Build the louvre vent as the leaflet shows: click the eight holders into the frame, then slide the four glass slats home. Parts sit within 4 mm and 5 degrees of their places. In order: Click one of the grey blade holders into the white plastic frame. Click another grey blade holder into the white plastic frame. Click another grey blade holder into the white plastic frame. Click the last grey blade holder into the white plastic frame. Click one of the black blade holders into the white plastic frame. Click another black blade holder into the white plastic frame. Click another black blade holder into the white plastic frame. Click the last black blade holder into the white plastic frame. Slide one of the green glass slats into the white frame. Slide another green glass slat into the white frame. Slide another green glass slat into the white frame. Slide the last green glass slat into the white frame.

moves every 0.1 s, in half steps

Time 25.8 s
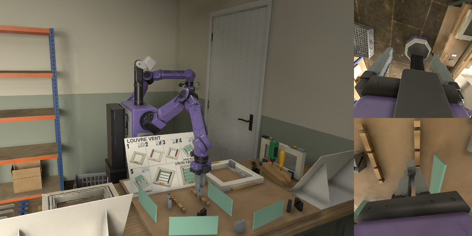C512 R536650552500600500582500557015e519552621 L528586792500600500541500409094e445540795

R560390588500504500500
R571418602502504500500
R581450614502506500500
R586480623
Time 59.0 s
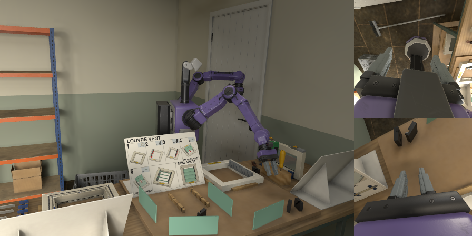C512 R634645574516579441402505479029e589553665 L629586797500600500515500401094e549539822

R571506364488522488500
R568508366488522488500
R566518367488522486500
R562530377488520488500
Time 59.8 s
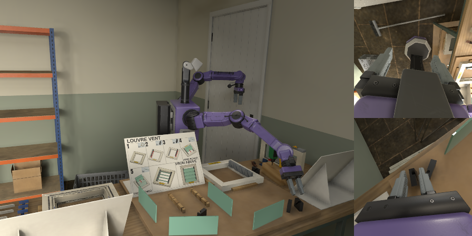C512 R651652541511572432401512497029e596586641 L629586796500600500515500401094e549539822

hold
hold
hold
hold
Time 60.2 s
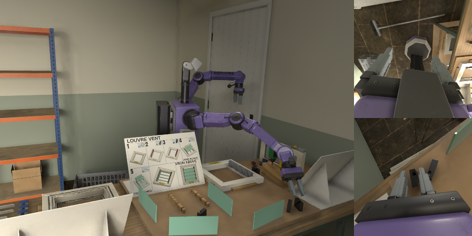C512 R651654540512571431401514497029e596588641 L629586797500600500515500401094e549539822

hold
hold
R504524499500496500500
R511544496500492500500
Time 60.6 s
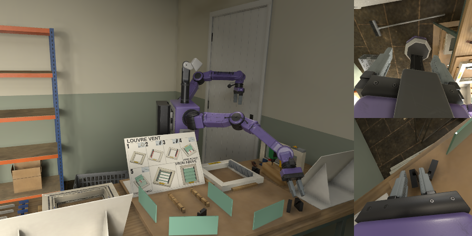C512 R651654540512571431401514497029e596588641 L629586797500600500515500401094e549539822

R511550496500490500500
R509538495
hold
hold
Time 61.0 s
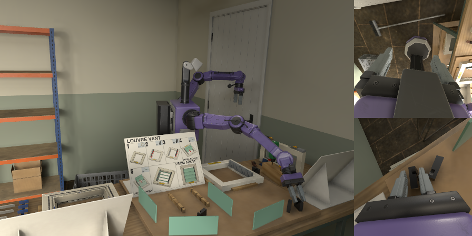C512 R653661539515571431401513493029e595593639 L629586796500600500515500401094e549539822

hold
R500498502500500498471
R500500500
hold
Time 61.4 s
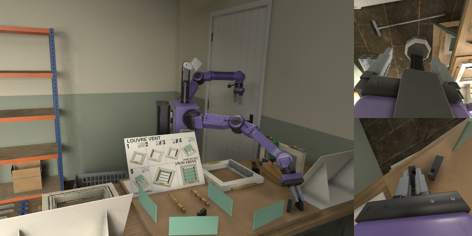C512 R653661539515571431401514493015e595593639 L629586797500600500515500401094e549539822

hold
hold
hold
R498472502
R495442505504504499500
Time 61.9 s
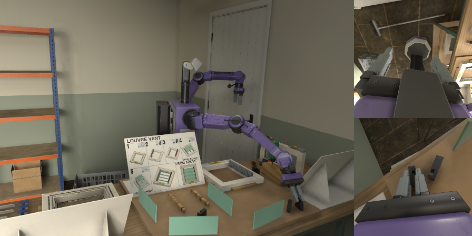C512 R653660539516571431401514493015e595592639 L629586797500600500515500401094e549539822

R476412522512514492500e501414527
R454402543523528486500
R425422566536544478500
R404450585545558473500
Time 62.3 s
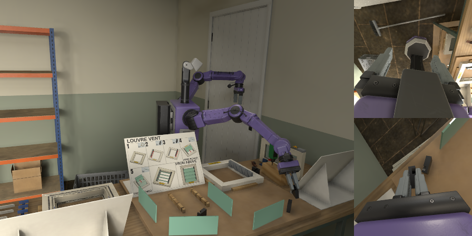C512 R646646545512578438403522509015e595577643 L629587797500600500515500401094e549539822

R392478597552568471500
R385494602554574473500
R384498603553578477500
R384498605552580483500e464428532
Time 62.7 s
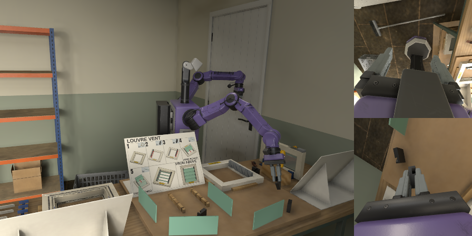C512 R629645561506590457418529550015e589560649 L629586797500600500515500401094e549539822

R386496606549582488500
R386496606548584492500
R386496606545586498500
R384494605544588502500
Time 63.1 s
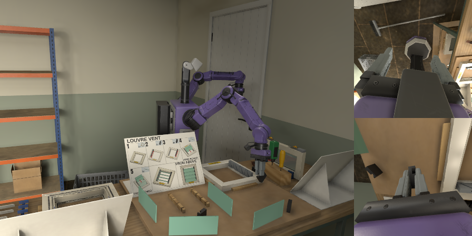C512 R614644575498597477445518582015e584551654 L629587797500600500515500401094e549539822

R384494605541588507500
R384492605541588511500e477468524
R384492605538588517500e481474525
R386490608537588521500e486480524
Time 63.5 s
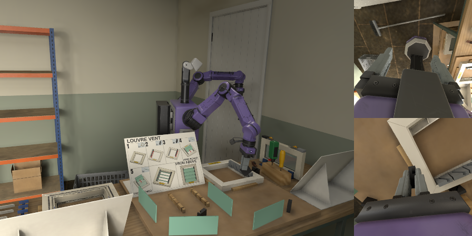C512 R594643593488599504493495600015e580545658 L629586797500600500515500401094e549539822

R386490608534586528500
R386488606533586532500
R384488605532584538500
R384486603529582542500
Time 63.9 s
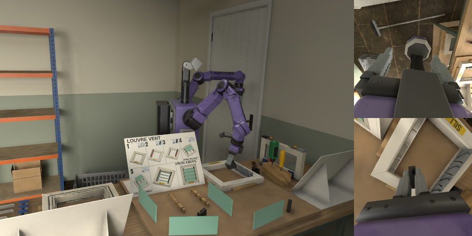C512 R577641609480594528539482590015e577542662 L629586797500600500515500401094e549539822

R384488603528580548500e506502511
R386492604526578551500e515510509
R386504604524576557500e526522501
R391518601522570559500e533532487
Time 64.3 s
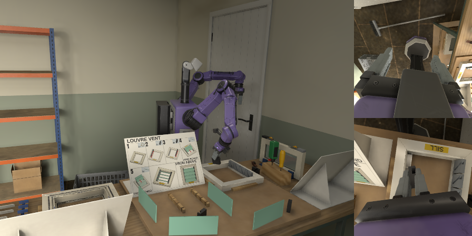C512 R562640623474584547572485568015e579543664 L629586797500600500515500401094e549539822

R410532582518556550500
R437538558511540539500
R464532532
hold
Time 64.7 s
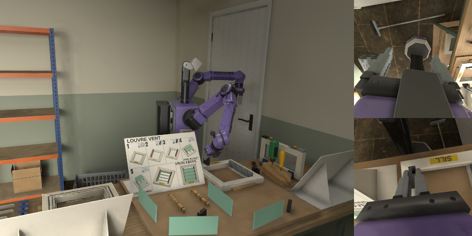C512 R550646634470573561589499545015e583548660 L629586797500600500515500401094e549539822

R493508507501504504500
hold
hold
hold
R506500499
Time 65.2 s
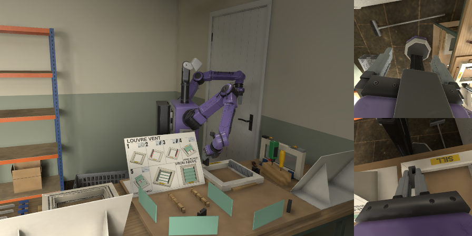C512 R550646635470573562590500544015e584549659 L629586797500600500515500401094e549539822

R512500502
R512510502
R508522503
R504542501
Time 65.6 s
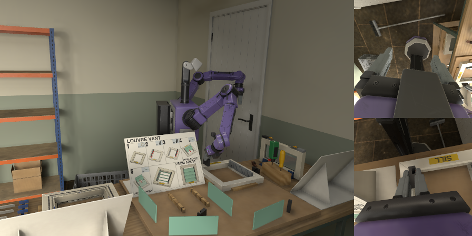C512 R551647635469573562590500544015e584549659 L629586797500600500515500401094e549539822

R500558500
R500562498e518534465
R498556498e517534471
R498548498
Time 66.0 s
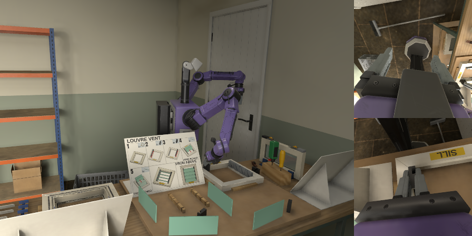C512 R551655635469572562590500544015e586554654 L629586797500600500515500401094e549539822

R498544500
R500532500
hold
R503528494
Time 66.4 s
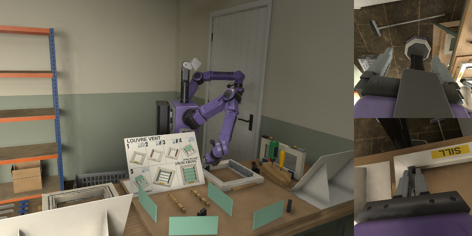C512 R551659635470573561589500545015e587556652 L628587798500600499515499401094e549539822

hold
hold
hold
R505512493
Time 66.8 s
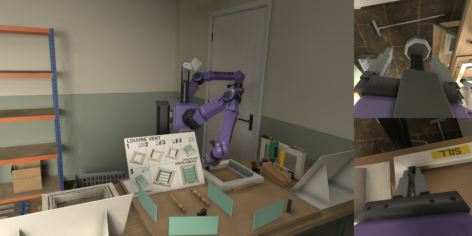C512 R551659636469572562589500545015e587556651 L628587798500600500515500401094e549539822

R505504493500500500514
R505502493
R505502493
hold
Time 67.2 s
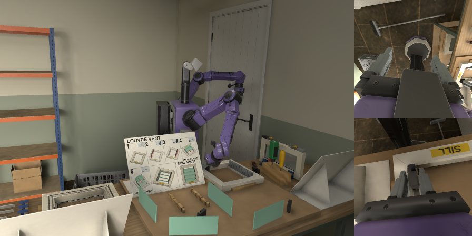C512 R551660634469572562589500545029e587556652 L629586796500600500515500401094e549540822

R500494500
R498482502
R500466500500500500511
R500446500
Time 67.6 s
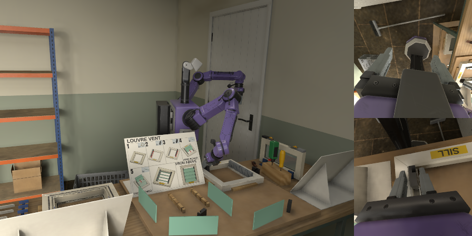C512 R551657635469572562589500545040e586554653 L629586797500600500515500401094e549539822

R500434500
R500446502
Re495486519
hold
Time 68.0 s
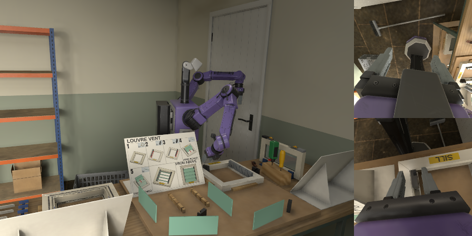C512 R551649635469573561589500545040e584549658 L629586797500600500515500401094e549539822

hold
R500500498
hold
hold
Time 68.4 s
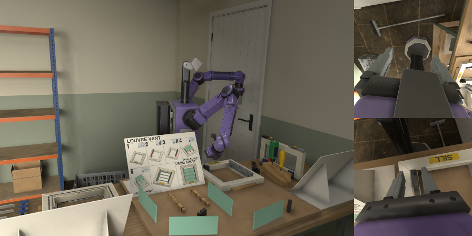C512 R551649635469572562589500545040e584550658 L629586797500600500515500401094e549539822

hold
hold
hold
R497518504500500500489
R495534507
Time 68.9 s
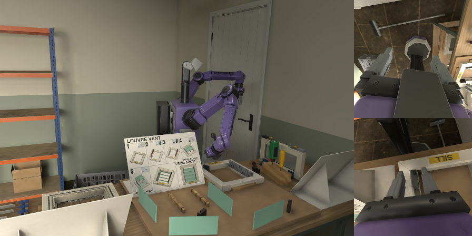C512 R551649635469572562589500545030e584550658 L629586797500600500515500401094e549539822

R495548507502502500500
R497550504
R500542502
R500528500
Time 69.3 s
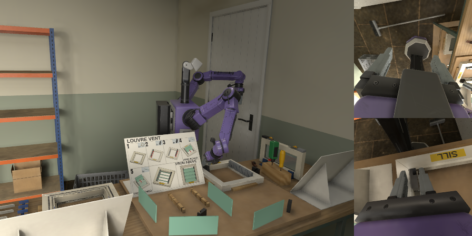C512 R551655636469572563590500544029e586554653 L629586797500600500515500401094e549539822

R500516500
hold
hold
R500500500498500500471
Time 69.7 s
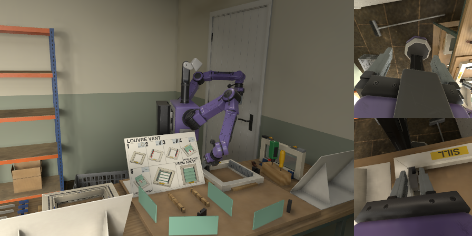C512 R551658636470572563590500544029e586555652 L629586797500600500515500401094e549539822

hold
hold
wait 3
R500498502
R500494502502500500500
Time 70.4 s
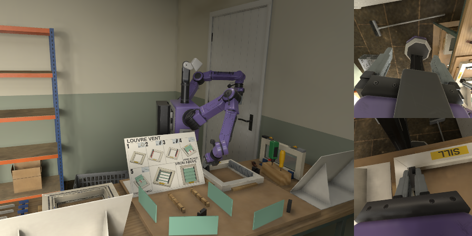C512 R551658636470572562590500544015e586554652 L629586797500600500515500401094e549539822

R498494502504500503500
R498496500508500503500e507512493
R501502496513500506500e508522479
R501504494520500512500
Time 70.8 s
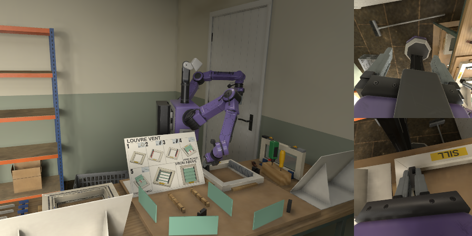C512 R551657636469570564590499544015e587555651 L629586797500600500515500401094e549539822

R503506494520500512500
R501510496517500509500
R500520498511500506500
R500528500
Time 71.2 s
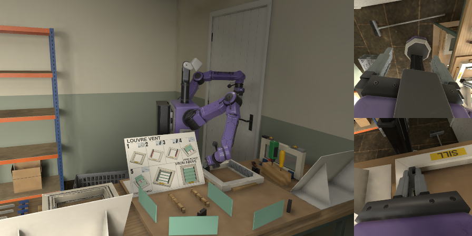C512 R551658635465561571590500544015e587559646 L629586797500600500515500401094e549539822

R500528500
hold
R500520500498500500500
hold
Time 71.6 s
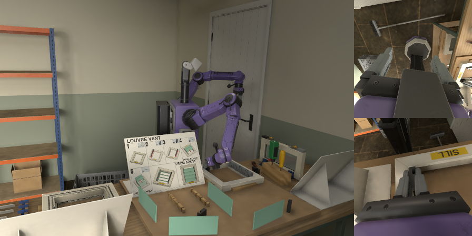C512 R551659635465560572590500544015e587561644 L628587798500600500515500401094e549539822

hold
hold
R500512500
R500504500498500500514
R500502500
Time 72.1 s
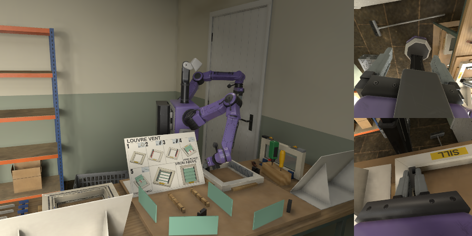C512 R551659635465560571590500544026e587561644 L628587797500600500515500401094e549540822

hold
R500498502
R500494502
R500470498498500500500
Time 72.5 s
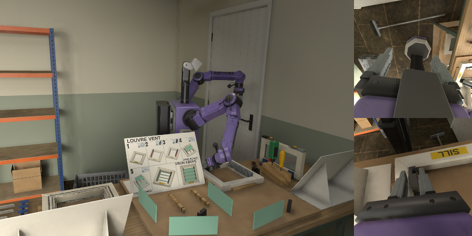C512 R551659635465560571590500544029e587560645 L629586797500600500515500401094e549540822

R502446486496498497500
R509434449488492490500e486460532
R516436409479486482507e484464524
R519452371472476475500e485476505
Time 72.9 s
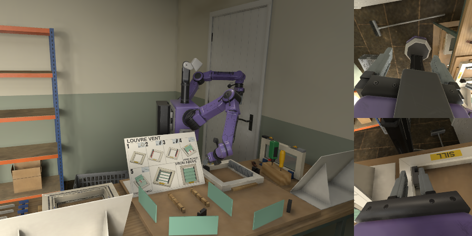C512 R552651629465565567588499547031e585555649 L629586797500600500515500401094e549539822

R518466349469470470500e482486487
R512480338469460466500e481494472
R505486332470454464500e478500462
R499488331472444465500
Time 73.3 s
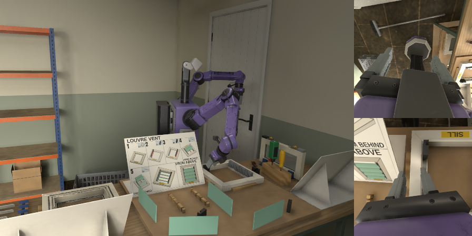C512 R554646605467581549578493563036e582553646 L629586797500600500515500401094e549539822

R493488332474438465500
R487490333477430468500
R481490332479424470500
R477494331480418474500e458512438
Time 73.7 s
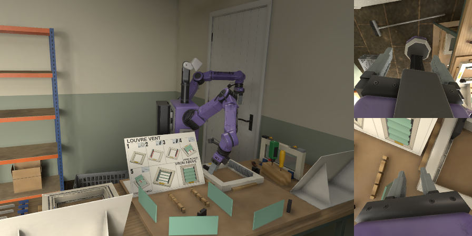C512 R553644580470591528551491586036e577553638 L629586797500600500515500401094e549539822

R473498333482414476500e457516435
R468504336483410481500e453524433
R463508339484406485500
R461514343485404491500
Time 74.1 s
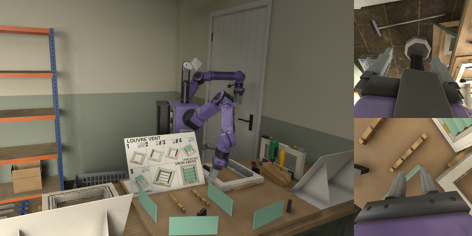C512 R549644558473596509513494599036e569556627 L629586797500600500515500401094e549539822

R460518347487402496500
R457522350487402502500
R456526356487402504500e446558436
R454532360488404510500e452572437
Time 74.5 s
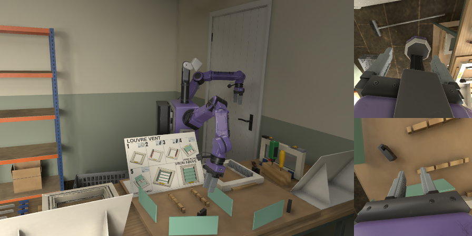C512 R542647532476596488457500590036e559563617 L629586797500600500515500401094e549539822

R454536368488406512500e460584440
R462544392490424512500e464582451
R471548422492444511500
R484538454495468507500
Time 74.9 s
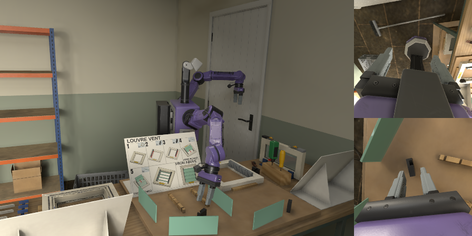C512 R535653514479594474423500564036e553575608 L629586797500600500515500401094e549539822

hold
hold
hold
hold
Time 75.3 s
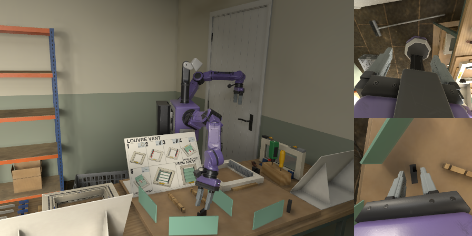C512 R534656511479593471419500558036e552579607 L629586797500600500515500401094e549539822

hold
R498522500500506500500
R498538500500512500500
R498544500500512500500
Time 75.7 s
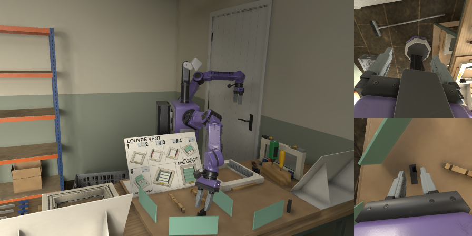C512 R534658511478593472420500560036e552580607 L629586797500600500515500401094e549539822

R498532500
R500518500
hold
hold
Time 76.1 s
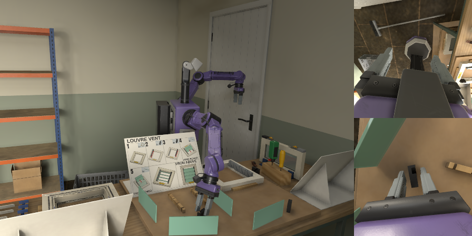C512 R534662511477593472422500563036e551583606 L629586797500600500515500401094e549539822

R500500500500500500464
R500500500
hold
hold
